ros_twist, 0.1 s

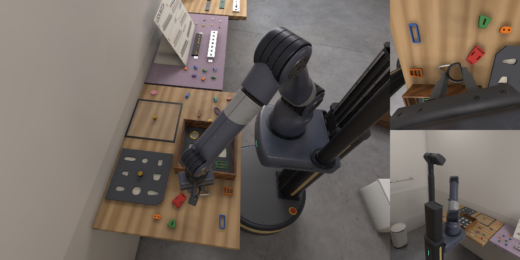R 406 317 83, 0 0 -100, 95 30 0, 35. Base. Camera 382 596 871, 6 -56 -83, -99 -12 1

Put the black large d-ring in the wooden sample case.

twist: {linear: {x: 0.041, y: -0.117, z: 0.001}, angular: {x: 0.00, y: 0.00, z: -1.57}}
gripper: {position: 0.029}
cmd_vel: {linear: {x: 0.000, y: 0.000}, angular: {z: 0.00}}
